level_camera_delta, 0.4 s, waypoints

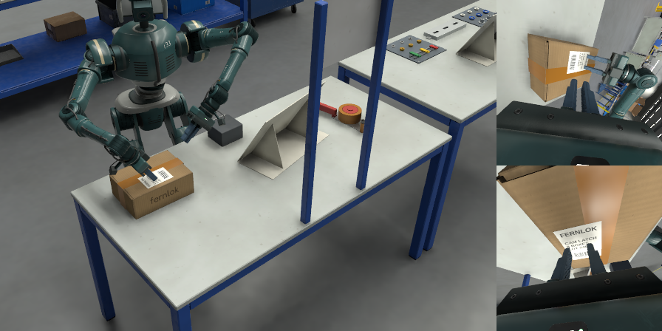R -374 1335 1707, 40 87 30, -60 0 80, 30. L -246 1240 1812, -61 64 -47, -51 -77 -39, 10. Base. Camera 1468, 0 60 80, 100 1 0

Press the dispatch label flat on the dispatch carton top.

R508514507500500500500 L549464538506500493500 B500500500
